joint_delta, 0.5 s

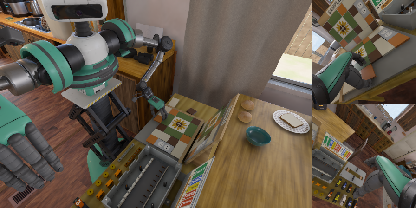R joints -5 94 48 103 93 -91 16, 408 -435 1291, 0 -1 -100, 100 0 0, 96, tips 15 -12 123, 21 106 124, 4 106 125, -13 107 122, -28 104 102. L joints 66 60 -118 135 -9 -74 106, 334 154 836, 18 1 -98, -98 1 -18, 54, tips 15 -12 125, 24 -81 125, 7 -81 125, -10 -40 65, -22 -39 58. Torso joints 322. Base. Camera 680 -458 1556, -39 64 -66, 85 53 2

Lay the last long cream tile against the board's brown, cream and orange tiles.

R500500500500500499500500 L495504498510492493501499t500500500i500500500m500500500r500500500l500500500 B500500500
